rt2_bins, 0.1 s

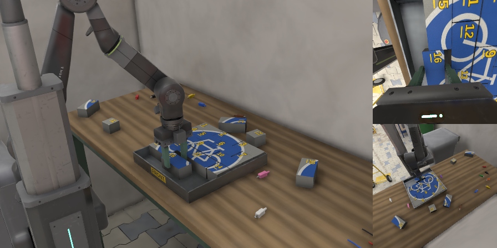R -100 -379 895, 0 1 -100, 9 -100 -1, 53. Camera -1097 134 1555, 79 -44 -43, -52 -85 -7

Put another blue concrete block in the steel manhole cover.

0 128 128 128 126 127 128 132
